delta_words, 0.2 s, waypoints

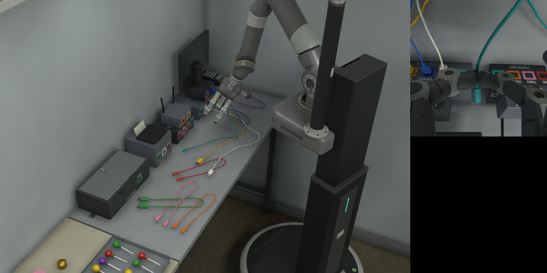R 83 1399 2124, -37 92 14, -42 -3 -91, 0, tips 0 -12 159, 30 95 176, 0 7 161, -30 94 176. Base. Camera 1523, 1 60 80, 100 -1 0

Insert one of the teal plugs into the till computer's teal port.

R left 3 down 47 away 22 tipnear 1 cw 1 tipright 6t500506497i500500500m500490494r500500500 B500500500
